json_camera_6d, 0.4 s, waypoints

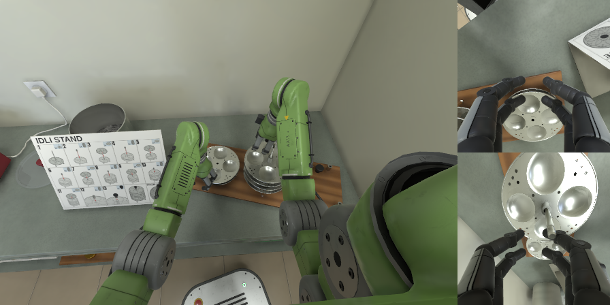R 116 -35 766, -16 44 88, -32 82 -47, 28, tips 18 -22 146, 18 22 147, -18 22 147, -18 -22 146. L -102 105 790, -1 59 80, -90 -36 25, 28, tips 18 22 147, 18 -22 147, -18 -22 146, -18 22 146. Base. Camera 808, 0 -57 -82
{"right": {"position": [0.116, -0.035, 0.766], "rotation": [0.933, 0.361, -0.008, -0.322, 0.823, -0.468], "gripper": 0.028, "thumb": [0.018, -0.022, 0.146], "index": [0.018, 0.022, 0.147], "middle": [-0.018, 0.022, 0.147], "ring": [-0.018, -0.022, 0.146]}, "left": {"position": [-0.102, 0.105, 0.790], "rotation": [-0.441, 0.719, -0.537, -0.897, -0.362, 0.253], "gripper": 0.028, "thumb": [0.018, 0.022, 0.147], "index": [0.018, -0.022, 0.147], "middle": [-0.018, -0.022, 0.146], "ring": [-0.018, 0.022, 0.146]}, "base": [0.000, 0.000, 0.000]}

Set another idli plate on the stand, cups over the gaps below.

{"right": {"position": [0.082, -0.058, 0.799], "rotation": [0.985, -0.043, 0.170, 0.121, 0.870, -0.478], "gripper": 0.028, "thumb": [0.018, -0.022, 0.146], "index": [0.018, 0.022, 0.146], "middle": [-0.018, 0.022, 0.147], "ring": [-0.018, -0.021, 0.147]}, "left": {"position": [-0.102, 0.105, 0.790], "rotation": [-0.441, 0.719, -0.537, -0.897, -0.361, 0.254], "gripper": 0.028, "thumb": [0.018, 0.021, 0.146], "index": [0.018, -0.022, 0.147], "middle": [-0.018, -0.022, 0.147], "ring": [-0.018, 0.022, 0.147]}, "base": [0.000, 0.000, 0.000]}
